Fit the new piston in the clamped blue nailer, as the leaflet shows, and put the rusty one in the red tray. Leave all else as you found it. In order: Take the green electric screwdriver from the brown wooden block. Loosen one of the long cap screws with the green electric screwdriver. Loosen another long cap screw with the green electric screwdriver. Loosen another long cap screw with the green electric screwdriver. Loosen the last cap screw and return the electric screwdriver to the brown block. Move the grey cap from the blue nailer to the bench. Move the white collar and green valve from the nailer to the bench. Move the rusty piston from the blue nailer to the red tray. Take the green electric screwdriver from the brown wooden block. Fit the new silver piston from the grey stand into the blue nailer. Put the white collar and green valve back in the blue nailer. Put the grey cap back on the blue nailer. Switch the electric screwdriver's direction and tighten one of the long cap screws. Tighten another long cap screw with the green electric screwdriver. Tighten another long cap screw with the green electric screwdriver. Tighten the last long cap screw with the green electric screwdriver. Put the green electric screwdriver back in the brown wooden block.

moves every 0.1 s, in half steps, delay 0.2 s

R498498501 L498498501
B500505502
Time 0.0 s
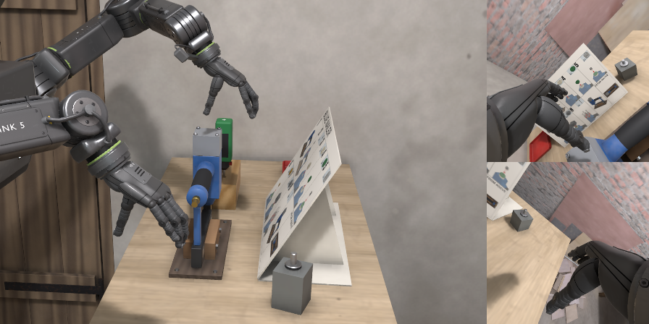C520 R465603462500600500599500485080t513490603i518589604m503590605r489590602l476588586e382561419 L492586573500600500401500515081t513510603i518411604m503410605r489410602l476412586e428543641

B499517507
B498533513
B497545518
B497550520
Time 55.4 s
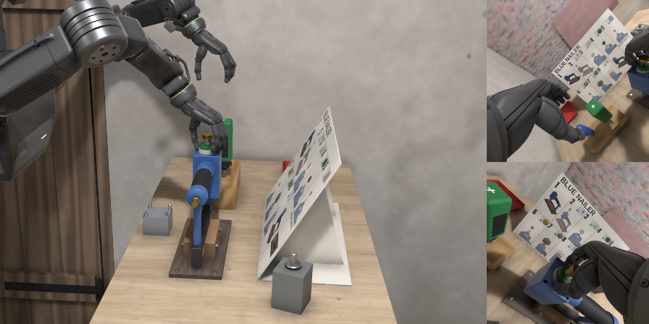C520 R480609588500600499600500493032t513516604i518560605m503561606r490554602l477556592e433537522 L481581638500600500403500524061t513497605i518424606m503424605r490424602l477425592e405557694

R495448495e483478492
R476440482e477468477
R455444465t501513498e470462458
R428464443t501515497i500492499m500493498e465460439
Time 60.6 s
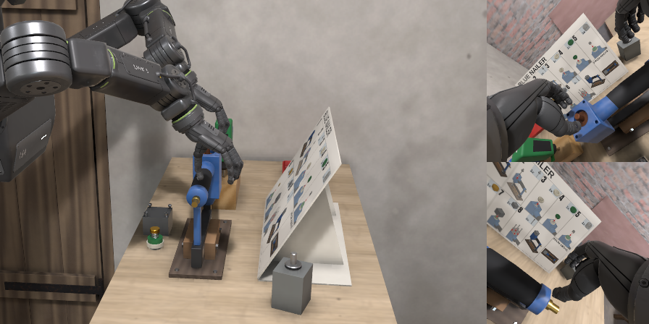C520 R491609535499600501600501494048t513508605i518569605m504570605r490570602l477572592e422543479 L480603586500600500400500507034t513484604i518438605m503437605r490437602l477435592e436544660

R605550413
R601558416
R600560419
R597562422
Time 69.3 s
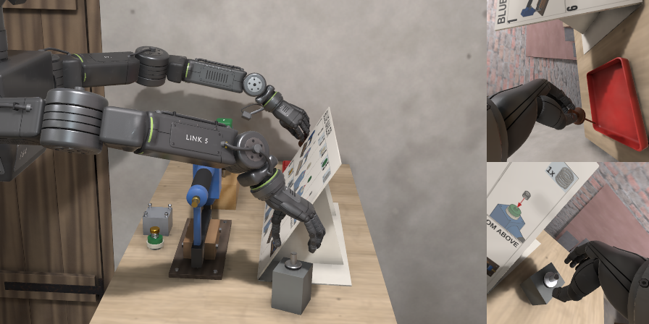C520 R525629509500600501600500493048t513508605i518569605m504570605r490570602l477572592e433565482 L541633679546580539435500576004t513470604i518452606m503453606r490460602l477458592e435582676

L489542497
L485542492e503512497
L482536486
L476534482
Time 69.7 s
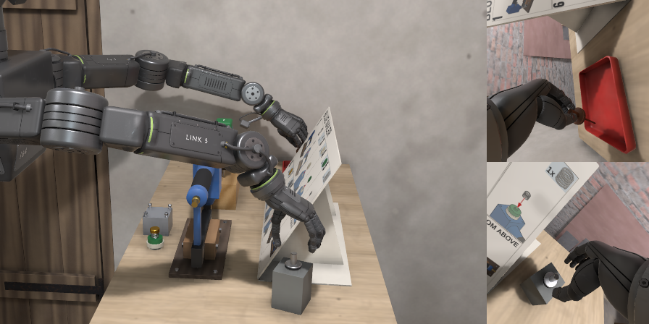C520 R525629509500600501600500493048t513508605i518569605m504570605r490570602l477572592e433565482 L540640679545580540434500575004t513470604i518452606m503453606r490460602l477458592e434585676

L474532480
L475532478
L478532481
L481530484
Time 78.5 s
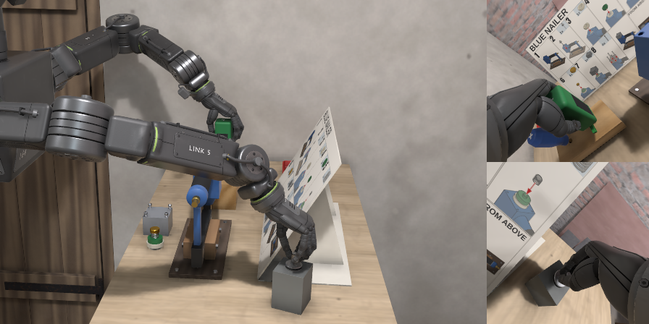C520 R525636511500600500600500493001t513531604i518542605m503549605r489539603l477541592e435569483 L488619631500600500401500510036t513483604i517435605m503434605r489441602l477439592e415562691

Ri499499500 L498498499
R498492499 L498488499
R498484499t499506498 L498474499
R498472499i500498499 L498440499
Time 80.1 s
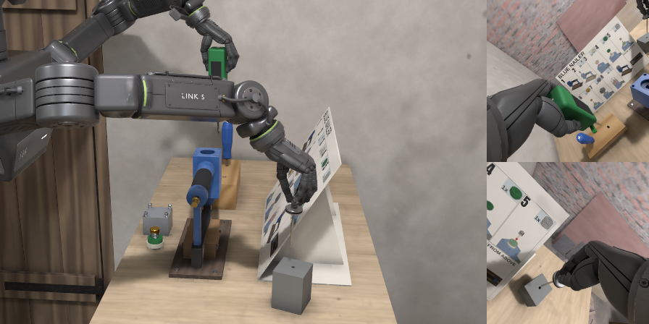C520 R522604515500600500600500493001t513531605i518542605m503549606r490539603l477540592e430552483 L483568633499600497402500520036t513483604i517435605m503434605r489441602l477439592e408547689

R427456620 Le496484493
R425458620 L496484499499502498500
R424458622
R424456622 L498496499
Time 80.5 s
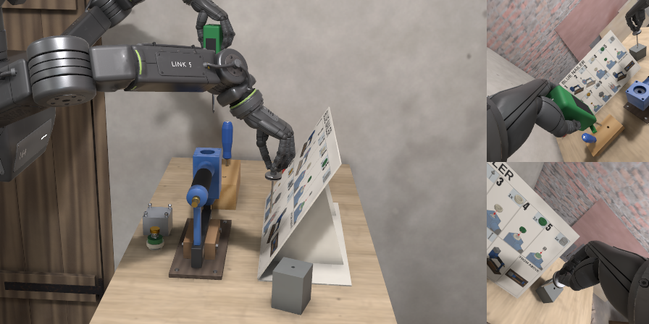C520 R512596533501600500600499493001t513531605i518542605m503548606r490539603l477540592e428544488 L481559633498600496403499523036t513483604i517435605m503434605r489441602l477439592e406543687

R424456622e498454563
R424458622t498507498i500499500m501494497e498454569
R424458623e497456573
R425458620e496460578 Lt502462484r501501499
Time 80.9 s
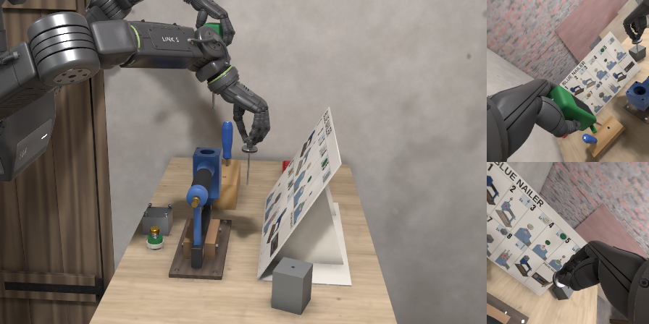C520 R501589552500600500600500493001t513531605i518542605m503548606r490539603l477540592e428536496 L481559633499600496403500524036t513483604i517435605m503434605r489441602l477439592e406543688

R425460620e496464582
R425470620e495470586
R426482618
R439502594
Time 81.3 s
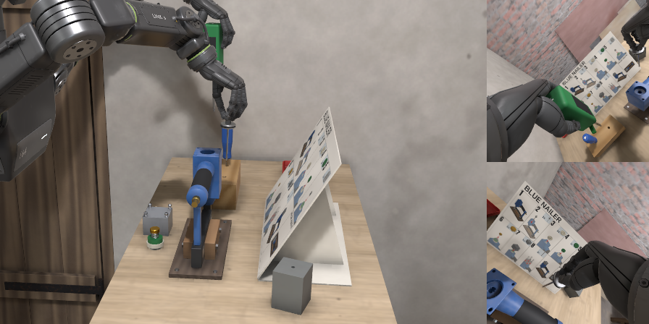C520 R489583572500600500600500493001t513531605i518541605m503549606r490539603l477540592e427530509 L481559633499600496403500524036t511483604i517435605m503434605r490441602l477439592e406543688

R457516564
R475524532
R489524511
R494516502
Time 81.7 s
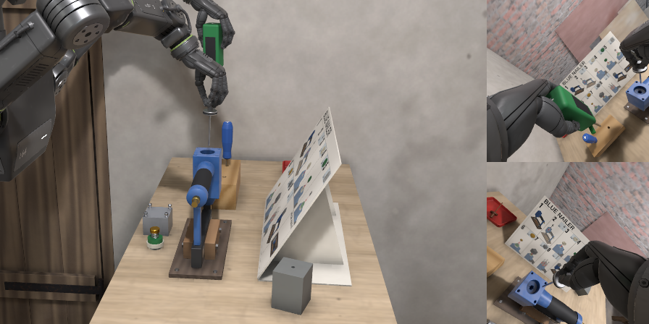C520 R481583586500600500600500493001t513531605i518541605m503549606r490539603l477540592e427529518 L481559633499600496403500524036t511483604i517435605m503434605r490441602l477439592e406543687

hold
Lt505463484m500515496
hold
hold
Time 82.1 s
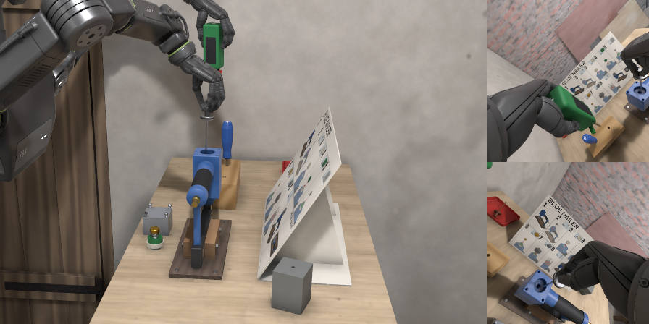C520 R480586587500600500600500494001t513531605i518541605m503549606r490539603l477540592e427529518 L481559633499600496403500524036t511483604i517435605m503434605r490441602l477439592e406543688

hold
R498500499504500501500
R498502501516500504500
R499504502520500505500
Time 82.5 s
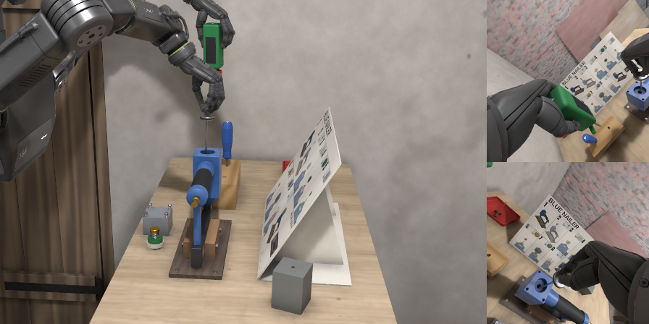C520 R480586587500600500600500494001t513531605i518541605m503549606r490539603l477540592e428529518 L481559633499600496403500524036t512483604i517435605m503434605r490441602l477439592e406543688

R500506500
R499508498
R497510497
R497512497
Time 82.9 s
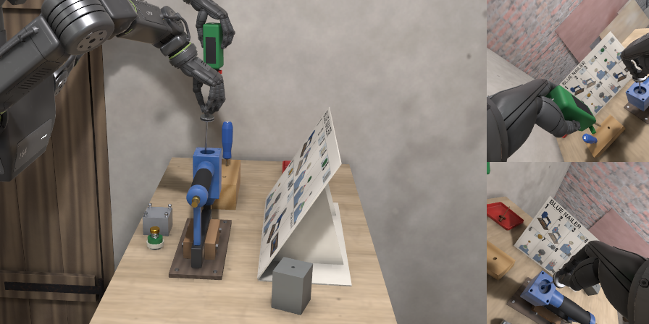C520 R480587588498600508600503494001t513531605i518541605m503549606r490539603l477540592e429531515 L481559633499600496403500524036t512483604i517435605m503434605r490441602l477439592e406543688

R498512499
R498512499
R498510499
R497510497
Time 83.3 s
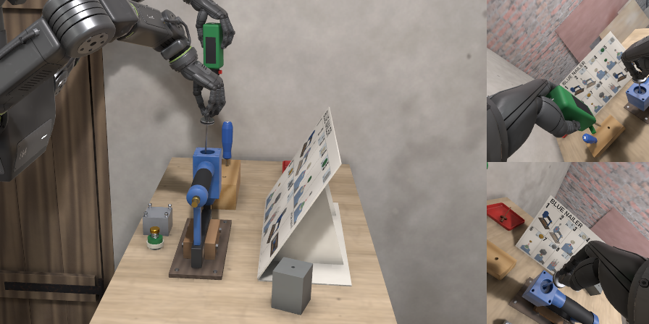C520 R480589588497600509600503494001t513531605i518541605m503549606r490539603l477540592e429532515 L481559633499600496403500524036t512483604i517435605m503434605r490441602l477439592e406543688

R497510497e501500504
R495508497
hold
hold
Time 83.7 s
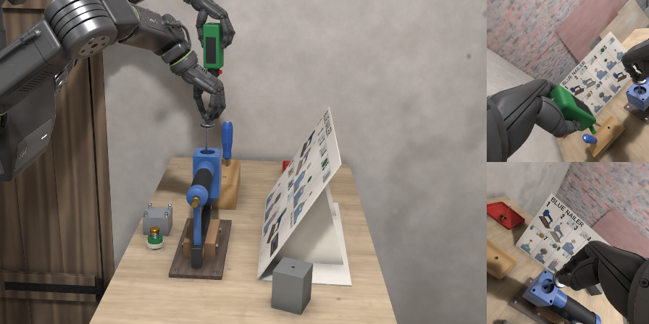C520 R480591588498600509600503494001t513531605i518541605m503549606r490539603l477540592e430532515 L481559633499600496403500524036t512483604i517435605m503434605r490441602l477439592e406543688

R498502499
hold
hold
R497522497 Lt505462484i500524494
R497542497
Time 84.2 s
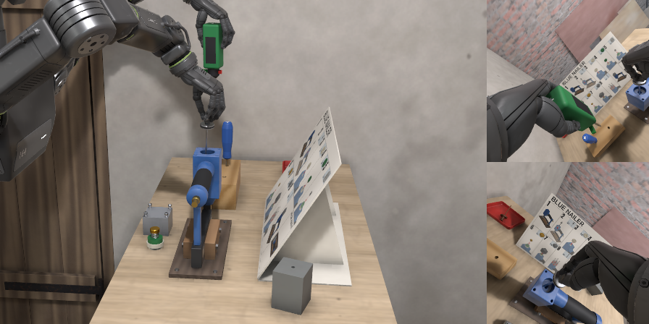C520 R480591588498600509600503494001t513531605i518541605m503548605r490539603l477540592e429532516 L481559633499600496403500524036t512483604i517435605m503434605r490441602l477439592e406543688

R497560497
R498572499t501507497i499497498m501496499
R501580498
R508504500501500502500
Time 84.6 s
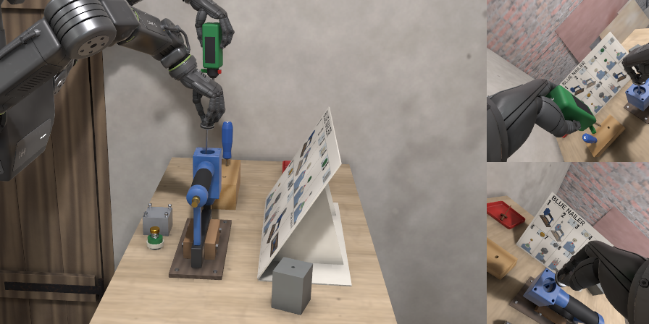C520 R479593588499600510600502494000t513532604i518541605m503549605r490539603l477540592e431533515 L479558633500600496403501524036t512483604i518435606m503434605r490441602l477439592e406543688

hold
R519502501500500500500
hold
hold
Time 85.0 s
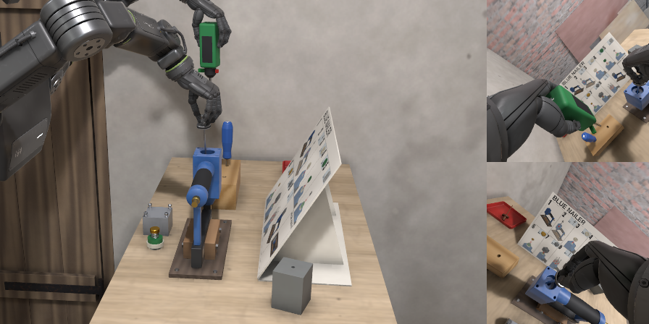C520 R480593588498599511600503494001t513530604i517540604m504548605r490539603l477540592e431534515 L480559633499600496403500524036t512483604i518435606m503434605r490441602l477439592e407544687

R491500496
R493496498
R497494497499500498500
R496490499497500497500e494486508
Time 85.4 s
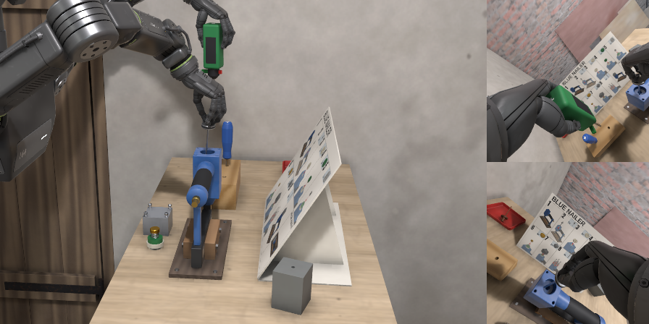C520 R480593588498599510600502494001t513531604i517541604m504549606r490539603l477540592e431534515 L480559633499600496403500524036t512483604i518435606m503434605r490441602l477439592e406543688

R493490498495500491500
R489490497492500488500
R489494497492500486500
R491496496490500486500
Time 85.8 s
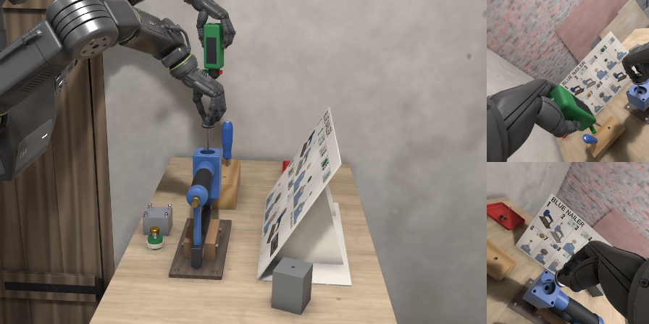C520 R480592588501600509600500494001t513531604i517541604m504549606r490539603l477540592e429531516 L481559633499600496403500524036t512483604i518435606m503434605r490441602l477439592e406543688

hold
R495498497
R495498497
hold
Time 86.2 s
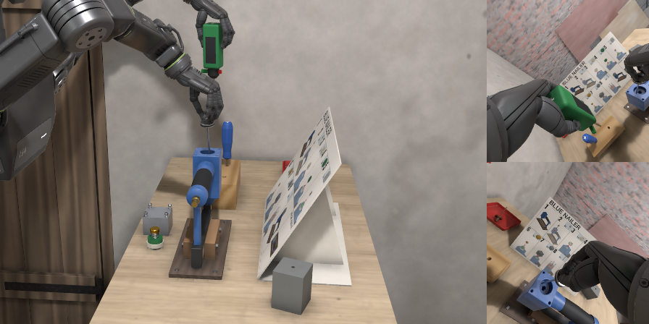C520 R480592588507600504600493494001t513531604i517541604m504549606r490539603l477540592e428529517 L481559633499600496403500524036t512483604i518435606m503434605r490441602l477439592e406543688

hold
hold
R499500498495500504500
R500500500491500505500
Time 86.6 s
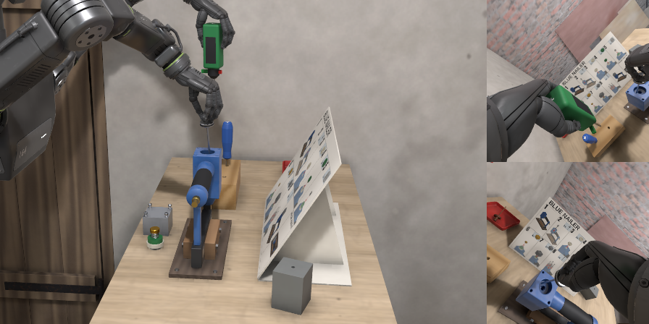C520 R479592588508600504600493494001t513531604i517541604m504549606r490539603l477540592e428529517 L481559633499600496403500524036t512483604i518435606m503434605r490441602l477439592e406543688

R500500500488500508500
R501500502486500508500
R501500502486500510500
R501500502486500510500t499507499i500497500m500494498
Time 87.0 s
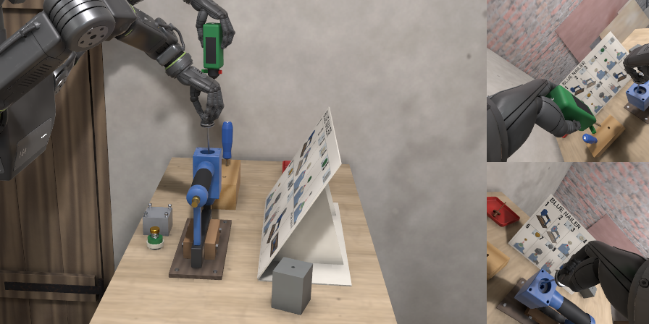C520 R480592588504600498600496494001t513531604i517541604m504549606r490539603l477540592e429530520 L481559633499600496403500524036t512483604i518435606m503434605r490441602l477439592e406543688

R500498500489500507500
hold
hold
hold
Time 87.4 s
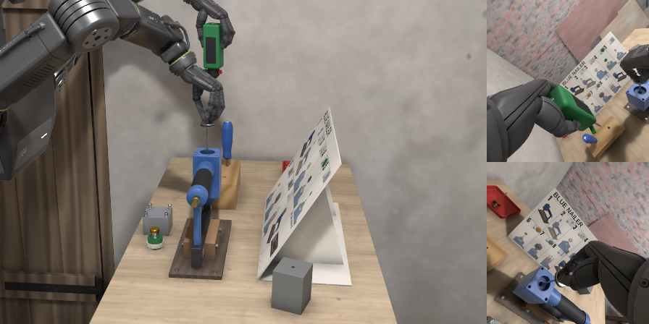C520 R480592588500600492600500495001t513531605i517541605m503549606r490539603l477540592e429531523 L481559633499600496403500524036t512483604i518435606m503434605r490441602l477439592e406543688

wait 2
R498500499
R500500500
R500502500
R499504498
R498506499
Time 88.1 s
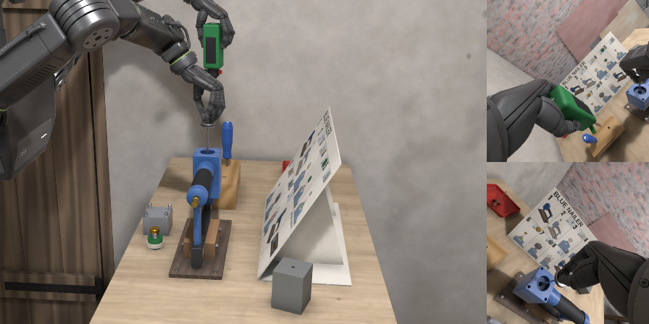C520 R480592588500600491600500495001t513531605i517541605m503549606r490539603l477540592e429531524 L481559633499600496403500524036t512483604i518435606m503434605r490441602l477439592e406543688

R498510499
R498512499
R497514497
R497514497
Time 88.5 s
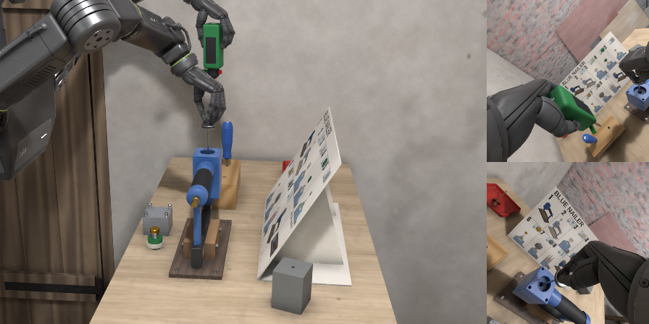C520 R481594589500600491600500495001t513531605i517541605m503549606r490539603l477540592e430532524 L481559633499600496403500524036t512483604i518435606m503434605r490441602l477439592e406543688

R497514497
R497512497
R496512499
R496512499
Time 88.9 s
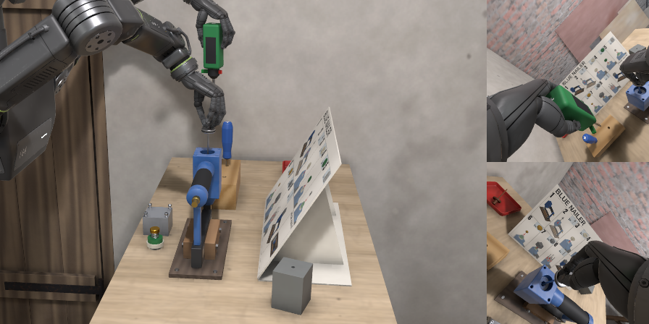C520 R480596588500600491600500495001t513531605i517541605m503549606r490539603l477540592e431533524 L481559633499600496403500524036t512483604i518435606m503434605r490441602l477439592e406543688

R496514499
R497514497e502504506 Lt506462483
R497514497
R497514497
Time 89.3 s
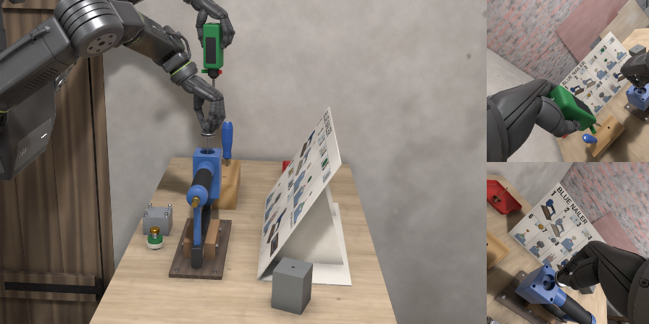C520 R480598589500600491600500495001t513531605i517541605m503549606r490539603l477540592e431533524 L481559633499600496403500524036t513483604i518435606m503434605r490441602l477439592e406543688

R497512497
R497514497
R498514499 Lt503462483i499525493
R498514499
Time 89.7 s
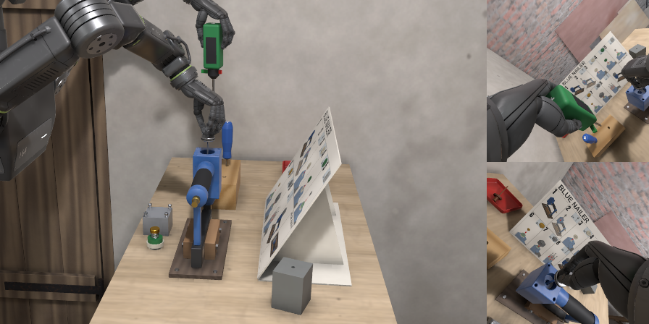C520 R480601588500600491600500495001t513531605i517541605m503549606r490539603l477540592e431534525 L481559633499600496403500524036t515483604i518434606m503434605r490441602l477439592e406543688

R498512499
R496512499
R495512497 Lt502462483m501515495
R495514497
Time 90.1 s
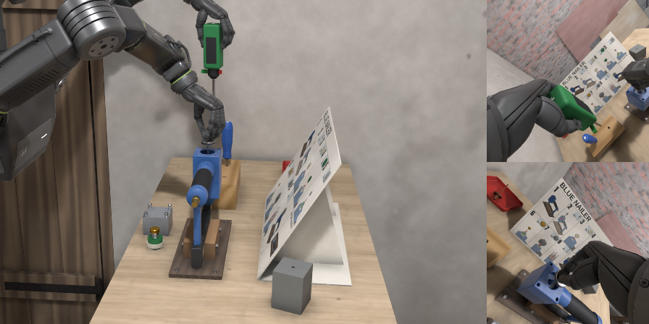C520 R480603589500600491600500495001t513531605i517541605m503549606r490539603l477540592e432535525 L481559633499600496403500524036t514483604i518435606m503434605r490441602l477439592e406543688

R497514497
R498514499
R498512499
R498508499e510514499
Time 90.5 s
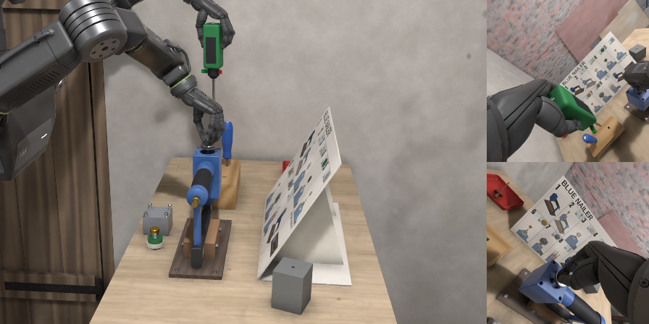C520 R480606588500600491600500495001t513531605i517541605m503549606r490539603l477540592e433536525 L481559633499600496403500524036t513483604i518435606m503434605r490441602l477439592e406543688

hold
hold
hold
hold
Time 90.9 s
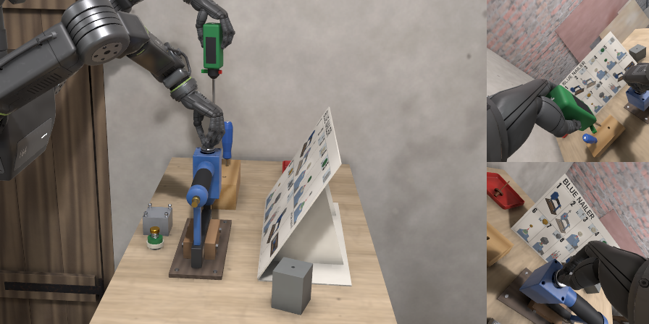C520 R480607589500600491600500495001t513531605i517541605m503549606r490539603l477540592e434537525 L481559633499600496403500524036t513483604i518435606m503434605r490441602l477439592e406543688

hold
R497500497 Lt502463483
R497502497
R497506497
R498508499
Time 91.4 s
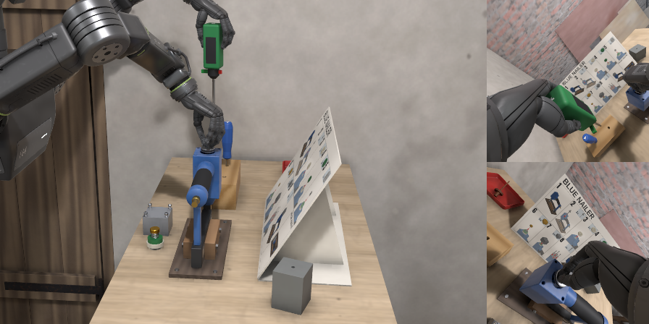C520 R480607589500600491600500495001t513531605i517541605m503549606r490539603l477540592e434537525 L481559633499600496403500524036t512483604i518435606m503434605r490441602l477439592e406543688

R496510499
R496512499
R498498499
hold
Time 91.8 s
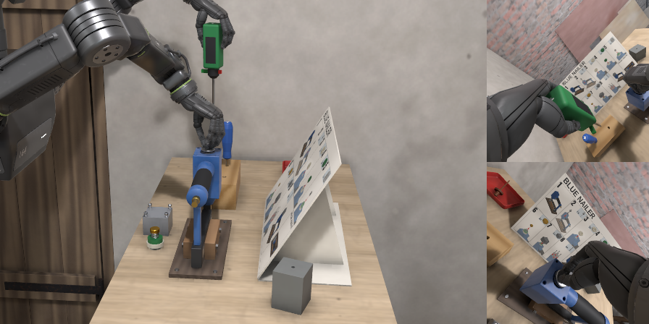C520 R480608589500600491600500495001t513531605i517540605m503549606r490539603l477540592e434538525 L481559633499600496403500524036t512483604i518435606m503434605r490441602l477439592e406543688

R499490496
hold
hold
Rt499509497i500496498m500493497
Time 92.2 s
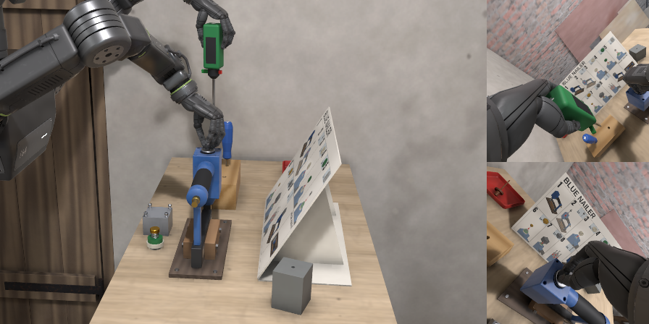C520 R480608589500600491600500495001t513531605i517540605m503549606r490539603l477540592e434538525 L481559633499600496403500524036t512483604i518435606m503434605r490441602l477439592e406543688

hold
R495498497
hold
R495500497
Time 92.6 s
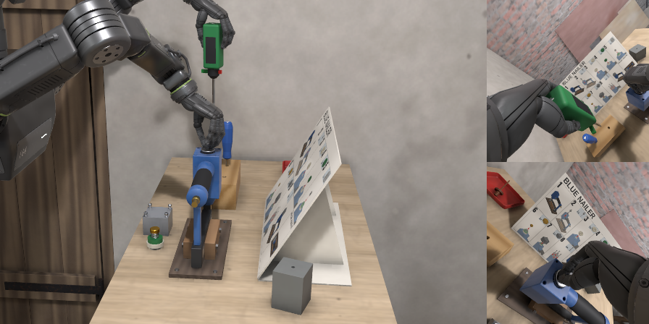C520 R480608589500600491600500495000t513531605i518540604m502549606r490539603l477540592e434538525 L481559633499600496403500524036t512483604i518435606m503434605r490441602l477439592e406543688

R495504497 Lt505462484
R495508497
R497510497
R498510499
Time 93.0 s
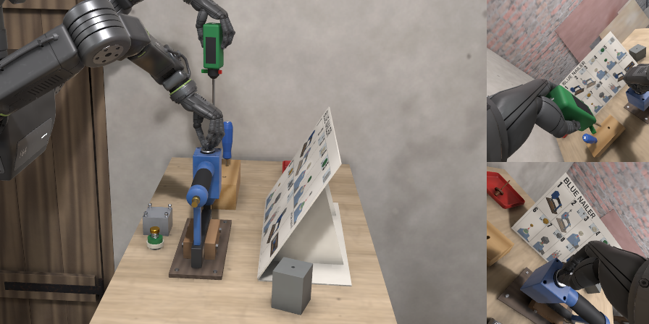C520 R480608589500600491600500495000t513531605i518540604m502549606r490539603l477540592e434538525 L481559633499600496403500524036t512483604i518435606m503434605r490441602l477439592e406543688

R498510499
hold
R497502497
hold
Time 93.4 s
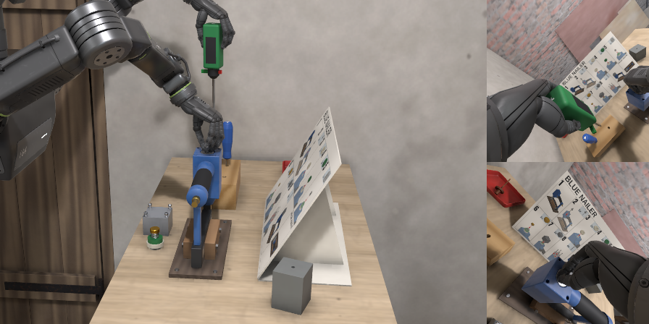C520 R480610589500600491600500495000t513531605i518540604m502549606r490539603l477540592e435539525 L481559633499600496403500524036t513483604i518435606m503434605r490441602l477439592e406543688

hold
hold
hold
hold
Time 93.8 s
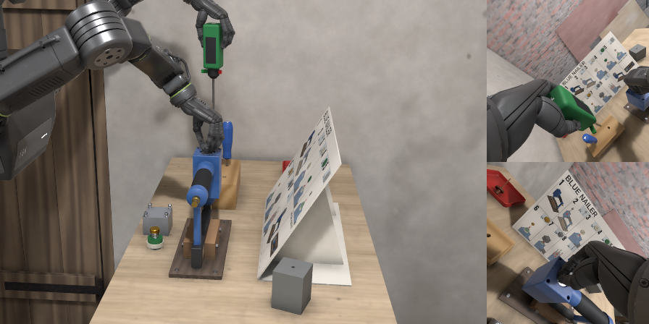C520 R480610589500600491600500495000t513531605i518540604m502549606r490539603l477540592e435539525 L481559633499600496403500524036t513483604i518435606m503434605r490441602l477439592e406543688

R499498496
hold
hold
R497498497t499504499i500498500m501497499
R497496497t499500500i500499500m500500501
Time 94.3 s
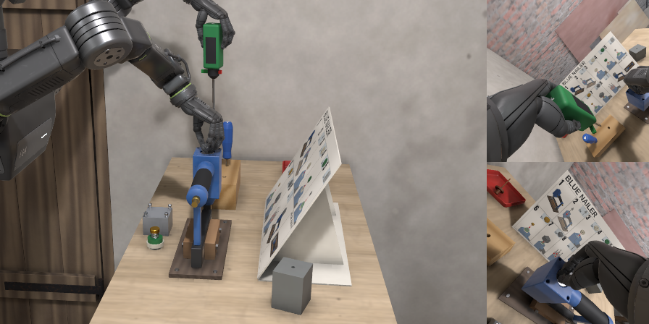C520 R480610589500600491600500495000t513531605i518540604m502549606r490539603l477540592e435539525 L481559633499600496403500524036t513483604i518435606m503434605r490441602l477439592e406543688

Rt500499500i500501500m500501500r500501500l500501500
R497494497t500498500i500503500m500502499r500502500l500502500
R497490497t500498500i500506501m500502499r500503500l500503500
R497484497t500497500i500504500m500503500r500504500l500504500
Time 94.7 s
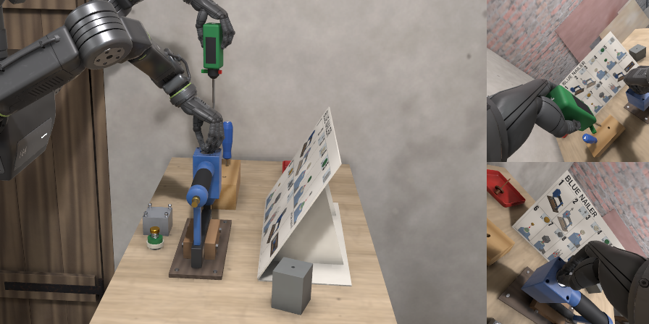C520 R480610589500600491600500495003t513530605i518540605m502550607r490539603l477541592e435539525 L481559633499600496403500524036t513483604i518435606m503434605r490441602l477439592e406543688

R497480497t500493500i501513500m500507500r500515501l500513501
R497478497t500488499i500518499m500511499r500520500l500517500
R498482499t500485500i500520501m501513499r500518500l500518500
Rt500490500m501509499r500509499
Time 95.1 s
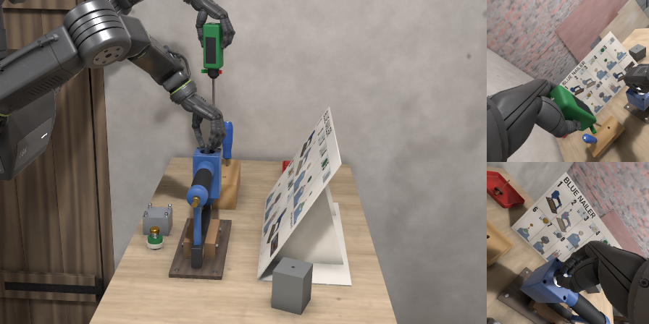C520 R480607588500600491600500495019t513523605i519553605m502557606r489552603l477553593e434538524 L481559633499600496403500524036t513483604i518435606m503434605r490441602l477439592e406543688

Rr500508499l500510499
hold
Rr500504500
Rl500501500
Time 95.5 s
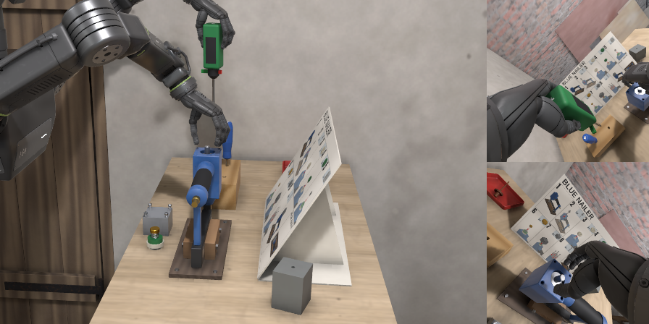C520 R480606588500600491600500495039t513513605i518566606m503566605r489565602l477567592e434537524 L481559633499600496403500524036t513483604i518435606m503434605r490441602l477439592e406543688

R497498497t500498500i500501500m500501500r500501500l500501500
R497488497t500493500i500507500m500506500r500507500l500507500
R492476494t500488500i500512500m500511500r500512500l500510499
R470468475502500499500m500510500l500509499
R442466454504500499500e474462449
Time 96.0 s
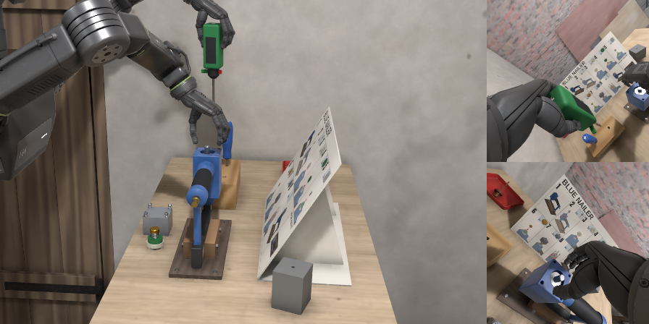C520 R480605588500600491600500495051t513507605i518572606m503571605r489572602l477575591e433537524 L481559633499600496403500524036t513483604i518435606m503434605r490441602l477439592e406543688

R415474430e463454425
R396490416504500501500e460458415
R398524416506502500500
R410562427e481490447
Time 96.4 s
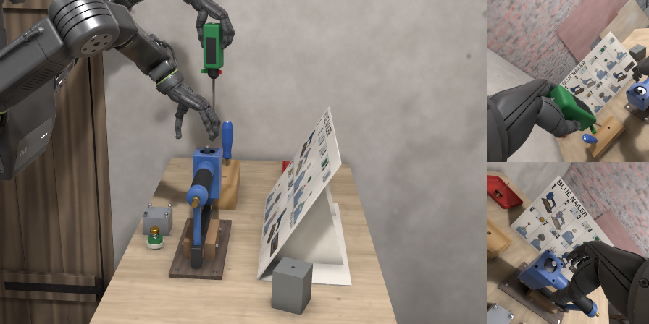C520 R470601580501600493600499495063t513501605i518578606m503577605r489578602l477578591e429530514 L481559633499600496403500524036t513483604i518435606m503434605r490441602l477439592e406543688

R431600444505502503500e504512476
R447624458505500503500e525534501
R458638468505500503500
R463644473506500500500
